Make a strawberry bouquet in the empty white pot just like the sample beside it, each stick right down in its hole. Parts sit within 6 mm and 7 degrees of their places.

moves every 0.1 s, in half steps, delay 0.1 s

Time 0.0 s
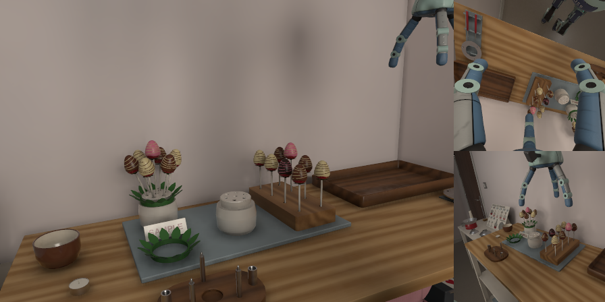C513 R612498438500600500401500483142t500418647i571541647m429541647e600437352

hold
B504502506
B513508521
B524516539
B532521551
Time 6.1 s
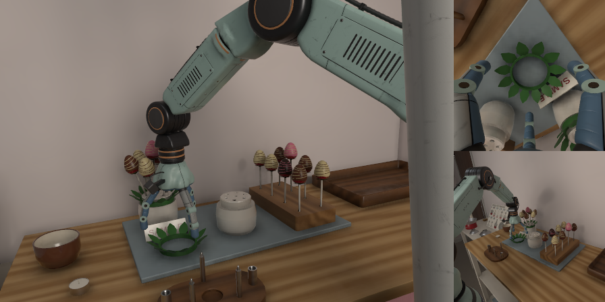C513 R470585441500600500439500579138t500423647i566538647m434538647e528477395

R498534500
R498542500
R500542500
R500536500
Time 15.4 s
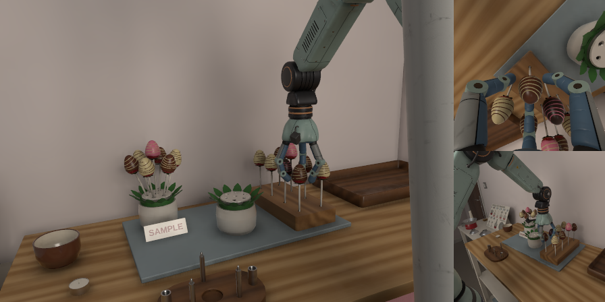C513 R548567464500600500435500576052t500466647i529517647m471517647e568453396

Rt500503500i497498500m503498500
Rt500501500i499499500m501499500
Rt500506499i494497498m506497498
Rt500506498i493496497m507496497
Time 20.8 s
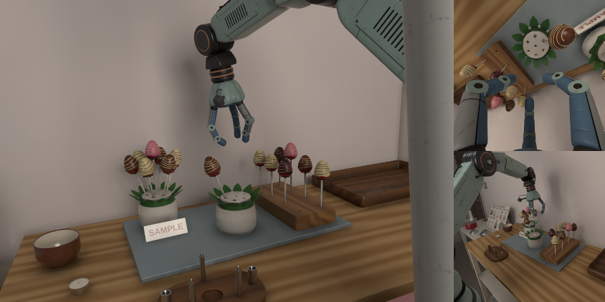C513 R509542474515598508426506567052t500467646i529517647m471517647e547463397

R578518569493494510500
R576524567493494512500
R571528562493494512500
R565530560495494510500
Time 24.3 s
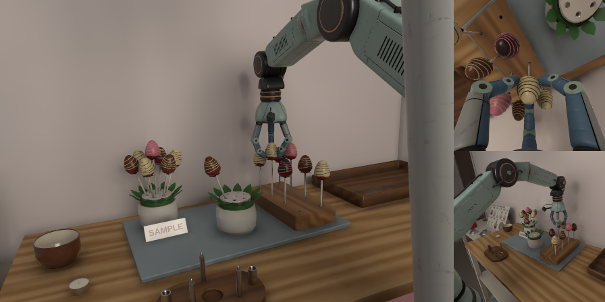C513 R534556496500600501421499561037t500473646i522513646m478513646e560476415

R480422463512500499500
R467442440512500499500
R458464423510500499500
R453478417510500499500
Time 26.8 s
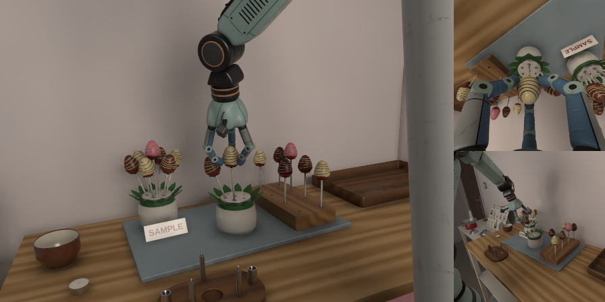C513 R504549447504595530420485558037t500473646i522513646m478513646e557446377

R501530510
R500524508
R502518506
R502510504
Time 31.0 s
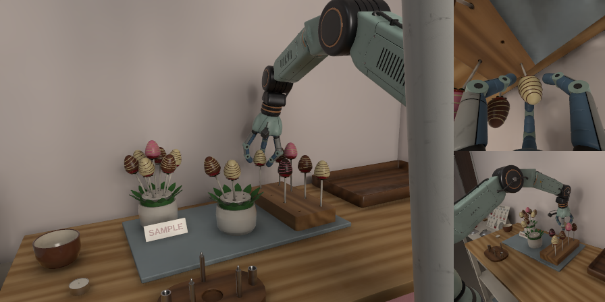C513 R527567511480596518428473564051t500467646i529517646m471517646e562482420

Rt500504499i494496498m506497498
Rt500504500i496498500m504498500
hold
Rt500503501i498499501m502499501
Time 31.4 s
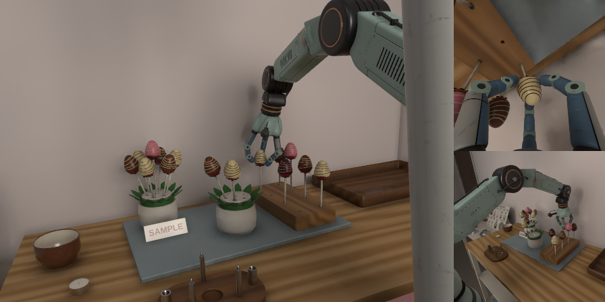C513 R527567511480596518428473564039t500472646i524514646m477514646e562482420

Ri499499500m503498500
Rt500502499i497498499m503498499
Rt500504498i494496497m506497497
Rm505497498
R500496500t500505498i493496498m505497498
R500478500
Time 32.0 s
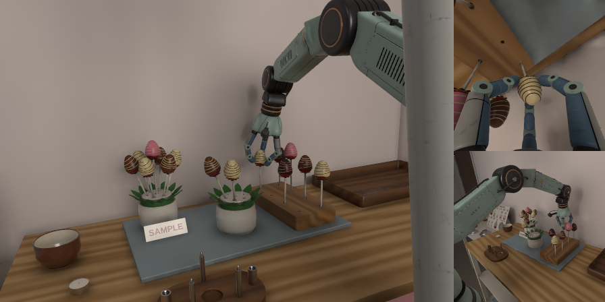C513 R527567511480596518428473564036t500473646i522513646m478513646e562482420

R500454500
R498428498498498498500t500505499
R494416494494498494500
R473420474492496492500
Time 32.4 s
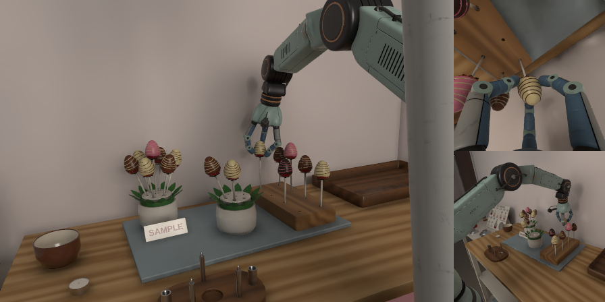C513 R527557511480597517427474563036t500474646i522513646m478513646e562479418

R451434455491494489500
R437448442491494489500
R430460436491494489500
R430468434491494489500
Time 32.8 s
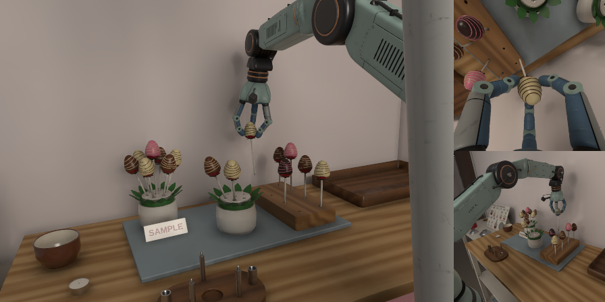C513 R518542502487599511423483562036t500474646i522513646m478513646e557477415

R430476432491494489500
R428484432491494489500
R426494432489494489500
R434510434489494489500
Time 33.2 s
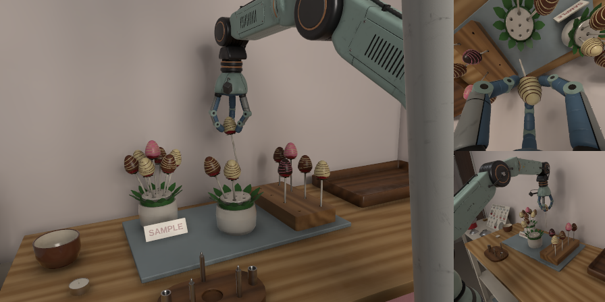C513 R502537488495600504420494559036t500474646i522513646m478513646e548476409

R447524441491494489500
R472534460492496492500
R495536482494498496500
R504522494
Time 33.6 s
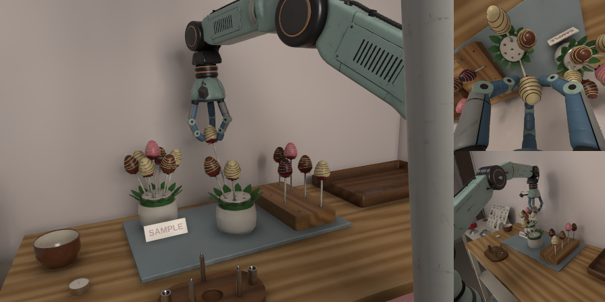C513 R491541475503600497417504556036t500474646i522513646m478513646e540479407

hold
R500500500
hold
hold
R500506500498500500500
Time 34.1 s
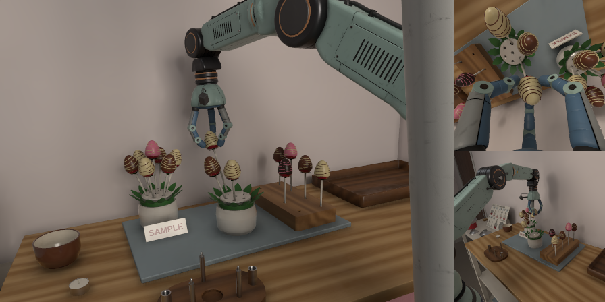C513 R492544474503600495417505556036t500474646i522513646m478513646e540479407

R498514500
R500520498498500500500
R502520496
R506524494
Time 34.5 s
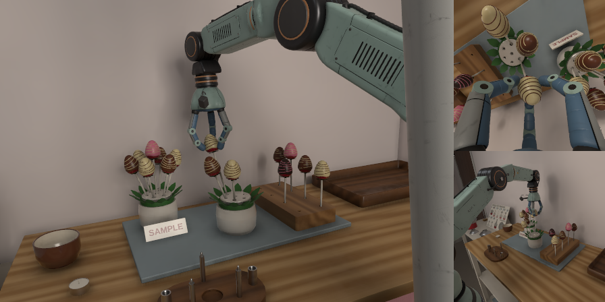C513 R491547474503600494417506556036t500474646i522513646m478513646e540480407

R508526494
R508528494
R508528494
R508526494
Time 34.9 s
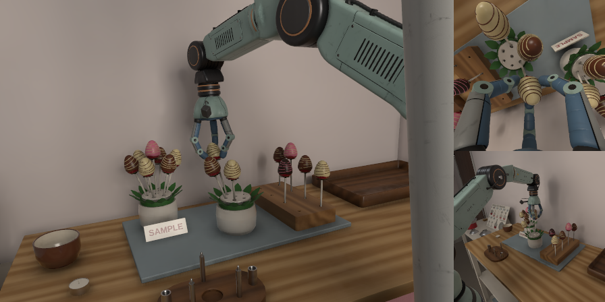C513 R493552473503600494417506556036t500474646i522513646m478513646e541478407

R506520496
R502510498
hold
hold
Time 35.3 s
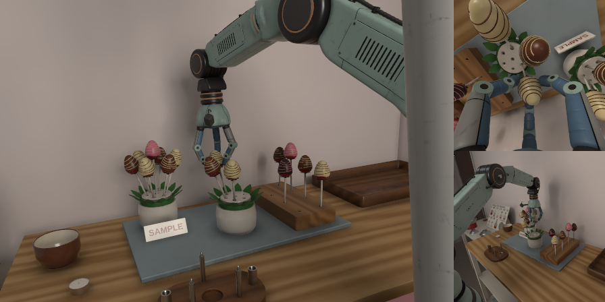C513 R494557472503600494417506556036t500474646i522513646m478513646e541477406

Rt500503499i497498499m502498499
R500498500t500501500i499500500m501500500
Rt500498500i502501500m498501500
R500494500t500496500i504502500m497502500
R500476500t500493500i506503500m494503500
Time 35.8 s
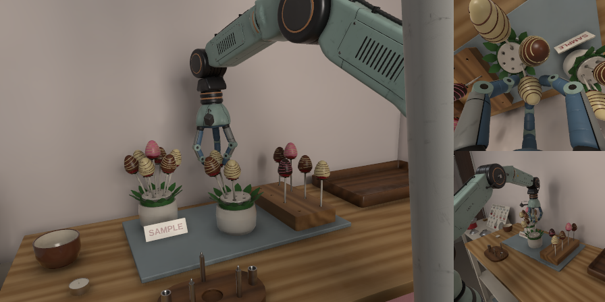C513 R494556472503600494417506556038t500473647i523514647m477513646e541477406

R500458502500502500500
R508444506502512500500
R522442509502524500500m498501500
R545462513502530500500
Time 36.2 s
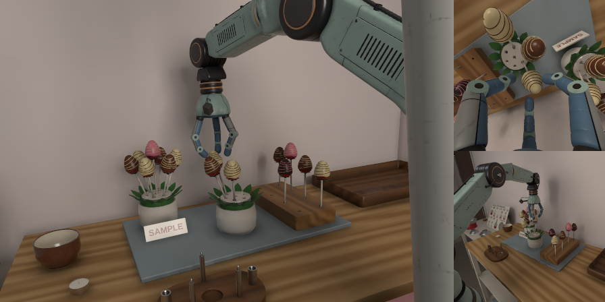C513 R495548473503600495419506559051t500466647i529517647m472516646e542475405

R567486518502534500500
R581504521502534500500
R589510521502534500500
R591512521502534500500
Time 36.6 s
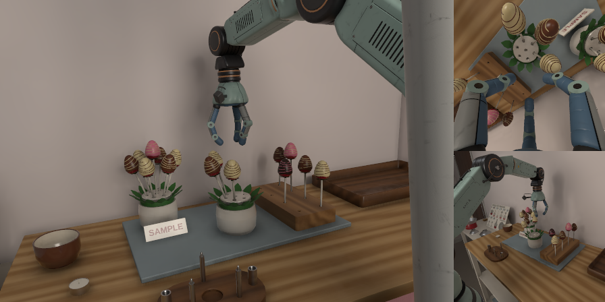C513 R508544476501600496436504577052t500466647i529517647m471517646e550468405

R591512521502534500500
R589512521502534498500
R589510521502534498500
R589512521502534500500
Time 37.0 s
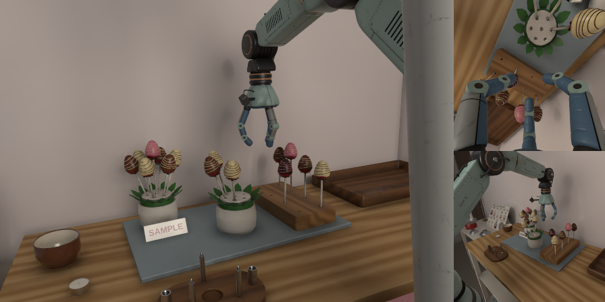C513 R528546481500600497458503591052t500466647i529517647m471517646e560463404

R591512523504534500500
R589512521504534498500
R581512519502532498500
R557518513502526500500
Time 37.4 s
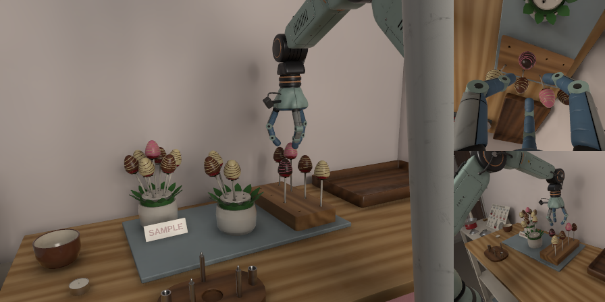C513 R548549485500600499484501599052t500466647i529517647m471517646e568461405

R532526508502520500500
R512518503500510498500
R504506500500504498500
R500500500
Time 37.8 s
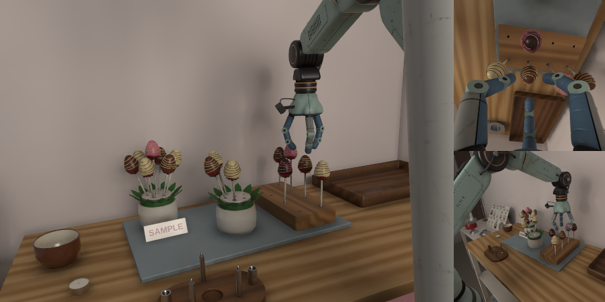C513 R557553487500600500499500600052t500466647i529517647m471517646e571462406

hold
R500504500
R500518500
R502536498
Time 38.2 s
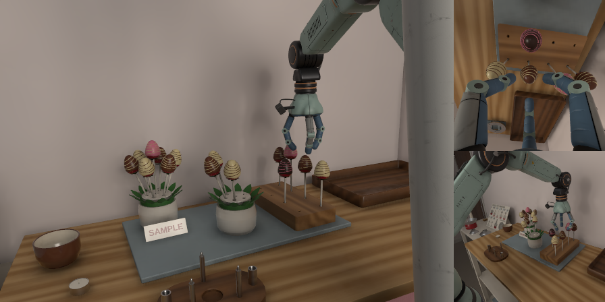C513 R557553487500600500499500600052t500466647i529517647m471517646e571462406

R502544498
R500544500
R500540500
R500534500
